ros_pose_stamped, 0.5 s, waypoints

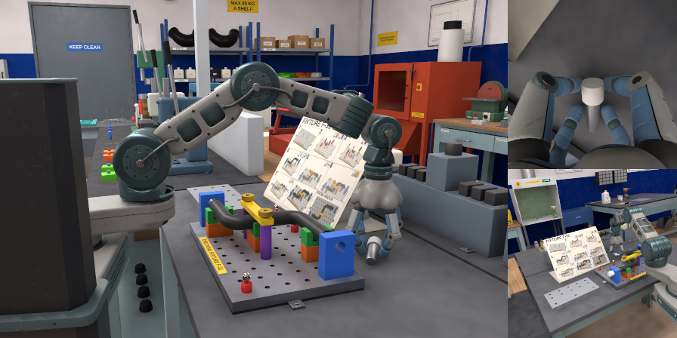R 99 -656 22, 0 1 -100, -95 -30 0, 45, tips 0 -32 159, 33 0 159, 0 33 157, -33 0 158. Base. Camera -760 -294 401, 97 -10 -22, -11 -99 -1
pose: {position: {x: 0.0993, y: -0.6555, z: 0.0218}, orientation: {x: -0.806, y: 0.593, z: 0.002, w: 0.002}}
gripper: {position: 0.0454}
thumb: {thumb_x: 0.0000, thumb_y: -0.0317, thumb_z: 0.1586}
index: {index_x: 0.0330, index_y: 0.0000, index_z: 0.1589}
middle: {middle_x: 0.0000, middle_y: 0.0327, middle_z: 0.1574}
ring: {ring_x: -0.0327, ring_y: 0.0000, ring_z: 0.1577}
base: {forward: 0.0000, left: 0.0000, turn_left: 0.000}

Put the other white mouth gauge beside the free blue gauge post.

pose: {position: {x: 0.0996, y: -0.6561, z: 0.0217}, orientation: {x: -0.806, y: 0.592, z: 0.002, w: 0.000}}
gripper: {position: 0.0214}
thumb: {thumb_x: 0.0000, thumb_y: -0.0097, thumb_z: 0.1488}
index: {index_x: 0.0010, index_y: 0.0000, index_z: 0.1436}
middle: {middle_x: 0.0000, middle_y: 0.0059, middle_z: 0.1446}
ring: {ring_x: -0.0039, ring_y: 0.0000, ring_z: 0.1438}
